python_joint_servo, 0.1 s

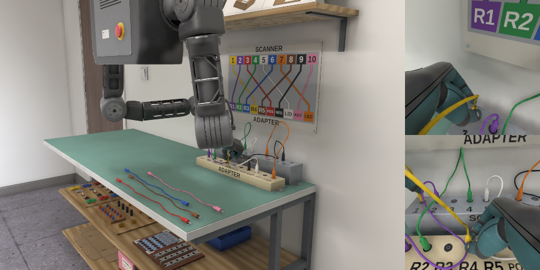R joints 0 11 -48 92 -22 -42 89, 432 59 62, 16 55 -82, 97 -26 1, 0, tips 15 38 124, 16 58 126, 7 45 63, -10 43 56. L joints -5 14 -17 102 -15 -51 85, 537 196 119, 41 -40 -82, -70 -71 0, 4, tips 15 -33 124, 16 -60 126, 6 -44 74, -10 -40 66. Torso joints 526. Base. Camera -510 -971 444, 60 77 -20, 79 -61 0
right.servo_j([0.002, 0.190, -0.837, 1.613, -0.389, -0.729, 1.558])
right.gripper.move(0.000)
right.move_thumb(0.015, 0.038, 0.124)
right.move_index(0.016, 0.058, 0.126)
right.move_middle(0.007, 0.045, 0.063)
right.move_ring(-0.010, 0.043, 0.056)
left.servo_j([-0.091, 0.239, -0.292, 1.787, -0.258, -0.887, 1.489])
left.gripper.move(0.004)
left.move_thumb(0.015, -0.033, 0.124)
left.move_index(0.016, -0.060, 0.126)
left.move_middle(0.006, -0.044, 0.074)
left.move_ring(-0.010, -0.040, 0.066)
torso.move(0.526)
base.move(0.000, 0.000, 0.000)

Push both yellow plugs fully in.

right.servo_j([0.001, 0.188, -0.837, 1.610, -0.390, -0.727, 1.559])
right.move_thumb(0.015, 0.055, 0.117)
right.move_index(0.019, 0.039, 0.119)
left.servo_j([-0.097, 0.240, -0.290, 1.791, -0.260, -0.885, 1.490])
left.gripper.move(0.000)
left.move_thumb(0.015, -0.035, 0.124)
left.move_index(0.017, -0.054, 0.126)
